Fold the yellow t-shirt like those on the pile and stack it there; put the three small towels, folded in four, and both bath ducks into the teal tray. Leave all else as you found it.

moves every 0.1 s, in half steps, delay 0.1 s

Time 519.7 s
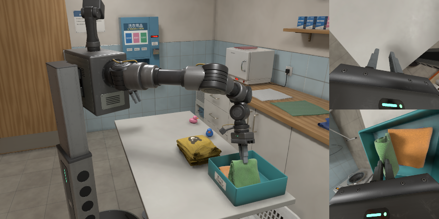C520 R583655492505592461471539587007e544560483 L451646680542588477446504416029e369562717

R507490479503500500500
R507492482
R505494486
R504498490
hold
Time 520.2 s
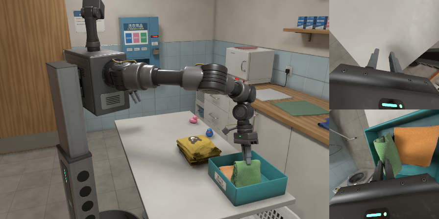C520 R585653486505592462471537588007e542560479 L451646680542588477446504416029e369562717

R500500497
hold
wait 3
R501498501501500501500
R506496503500502503500
R509494503500502506500
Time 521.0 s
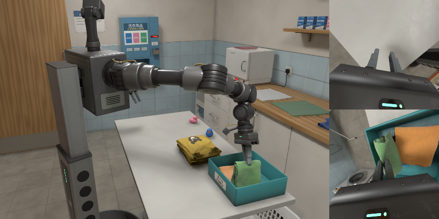C520 R585653486505592462470537588007e542560479 L451646680542588477446504416029e369562717

R511492505500504506500
R513492504499504507500
R516492504497504509500
R517492503496506510500
R517490505497506511500
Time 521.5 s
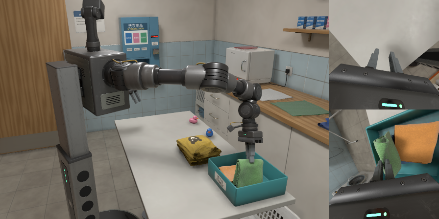C520 R588652487498592461471537588007e545560485 L451646680542588477446504416029e369562717

R514490505497506511500
R511492505497506511500
R510494504497506511500
R506496503497506511500
R503496500497506511500
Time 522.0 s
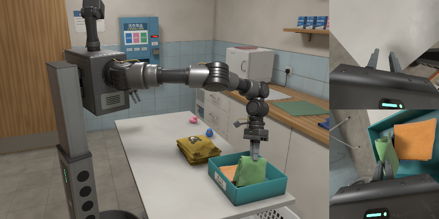C520 R592650488487591460472536589007e549562498 L451646680542588477446504416029e369562717

R501498504497504509500
R499498510
R493498518
R492498523500502500500
R490500524
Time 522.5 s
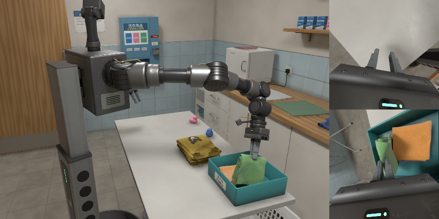C520 R591649490482589459473536589007e550563506 L451646680542588477446504416029e369562717

R493502521
R495502517501500501500
R496500510
hold
hold
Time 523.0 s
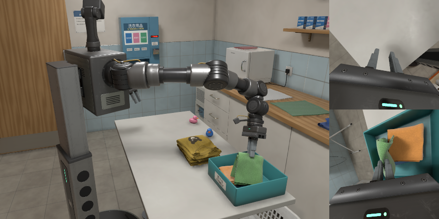C520 R590650494481589459473536589007e550562508 L451646680542588477446504416029e369562717

hold
hold
hold
hold
R500502497501500499500
R501504493
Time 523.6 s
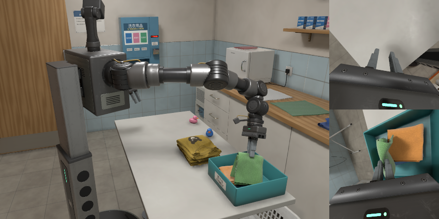C520 R590650494481589459473535589007e550562508 L451646680542588477446504416029e369562717

R500508489503498497500
R500510489501498496500
R497510489503496494500
R494512492503496494500
R490512499501496493500
